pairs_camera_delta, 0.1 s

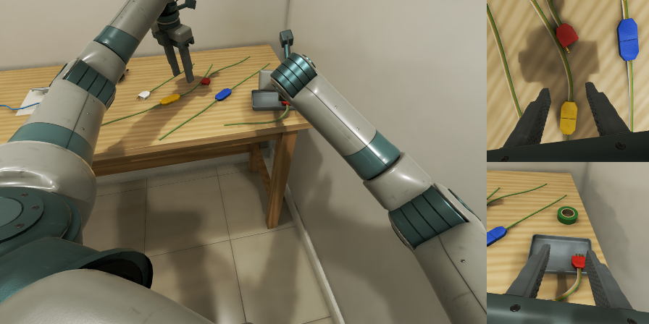R 108 -223 734, 5 -25 97, 100 4 -4, 54. L -201 -291 851, 5 59 81, 80 47 -39, 54. Camera 523, 0 -65 -76

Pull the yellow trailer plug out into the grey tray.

R: position x=-2 y=+0 z=-4 rotation rx=+0.5 ry=+0.1 rz=+0.1 | L: position x=-28 y=+23 z=-18 rotation rx=-2.1 ry=+5.8 rz=+8.9
